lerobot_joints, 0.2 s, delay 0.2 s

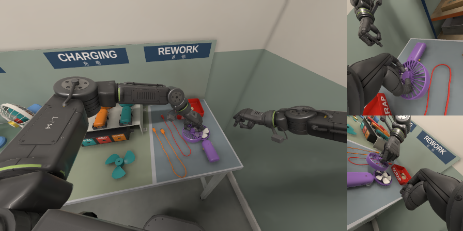R joints 124 56 -147 108 -5 15 96, 524 -188 116, 18 27 -95, 52 79 32, 0, tips 18 37 68, 15 40 104, 5 36 62, -8 33 56, -19 33 50. L joints 92 27 -105 91 116 -46 -42, 494 -9 69, -1 0 -100, 4 100 0, 10, tips 14 -23 91, 15 -53 92, 5 -38 53, -8 -35 47, -18 -35 43. Torso joints 656. Base. Camera 134 14 528, 69 13 -71, 19 -98 0
{"right_j1.pos": 123.9, "right_j2.pos": 56.1, "right_j3.pos": -146.9, "right_j4.pos": 107.6, "right_j5.pos": -4.8, "right_j6.pos": 15.2, "right_j7.pos": 95.9, "right_grip.pos": 0, "right_thumb_x.pos": 17.8, "right_thumb_y.pos": 37.0, "right_thumb_z.pos": 67.6, "right_index_x.pos": 14.5, "right_index_y.pos": 39.5, "right_index_z.pos": 104.4, "right_middle_x.pos": 5.1, "right_middle_y.pos": 36.1, "right_middle_z.pos": 62.1, "right_ring_x.pos": -8.3, "right_ring_y.pos": 33.4, "right_ring_z.pos": 56.0, "right_little_x.pos": -18.6, "right_little_y.pos": 32.5, "right_little_z.pos": 50.1, "left_j1.pos": 91.8, "left_j2.pos": 27.4, "left_j3.pos": -105.1, "left_j4.pos": 90.9, "left_j5.pos": 116.5, "left_j6.pos": -45.5, "left_j7.pos": -42.1, "left_grip.pos": 13, "left_thumb_x.pos": 14.4, "left_thumb_y.pos": -22.8, "left_thumb_z.pos": 90.9, "left_index_x.pos": 14.6, "left_index_y.pos": -53.2, "left_index_z.pos": 91.8, "left_middle_x.pos": 5.4, "left_middle_y.pos": -37.9, "left_middle_z.pos": 52.6, "left_ring_x.pos": -8.0, "left_ring_y.pos": -35.5, "left_ring_z.pos": 47.0, "left_little_x.pos": -18.3, "left_little_y.pos": -35.1, "left_little_z.pos": 42.8, "t1.pos": 656.4, "forward.pos": 0.0, "left.pos": 0.0, "turn_left.pos": 0.0}

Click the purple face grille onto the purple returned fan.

{"right_j1.pos": 123.6, "right_j2.pos": 56.1, "right_j3.pos": -146.8, "right_j4.pos": 107.6, "right_j5.pos": -4.8, "right_j6.pos": 15.1, "right_j7.pos": 95.8, "right_grip.pos": 0, "right_thumb_x.pos": 17.8, "right_thumb_y.pos": 36.7, "right_thumb_z.pos": 67.3, "right_index_x.pos": 14.2, "right_index_y.pos": 40.5, "right_index_z.pos": 105.1, "right_middle_x.pos": 5.1, "right_middle_y.pos": 36.1, "right_middle_z.pos": 62.1, "right_ring_x.pos": -8.3, "right_ring_y.pos": 33.4, "right_ring_z.pos": 55.9, "right_little_x.pos": -18.8, "right_little_y.pos": 32.5, "right_little_z.pos": 50.5, "left_j1.pos": 90.7, "left_j2.pos": 18.1, "left_j3.pos": -104.5, "left_j4.pos": 78.3, "left_j5.pos": 117.0, "left_j6.pos": -44.6, "left_j7.pos": -40.2, "left_grip.pos": 0, "left_thumb_x.pos": 14.8, "left_thumb_y.pos": -32.2, "left_thumb_z.pos": 86.5, "left_index_x.pos": 16.6, "left_index_y.pos": -42.8, "left_index_z.pos": 86.3, "left_middle_x.pos": 5.4, "left_middle_y.pos": -37.7, "left_middle_z.pos": 52.5, "left_ring_x.pos": -8.6, "left_ring_y.pos": -36.0, "left_ring_z.pos": 47.0, "left_little_x.pos": -17.7, "left_little_y.pos": -34.4, "left_little_z.pos": 43.3, "t1.pos": 657.6, "forward.pos": -0.1, "left.pos": 0.0, "turn_left.pos": 0.0}
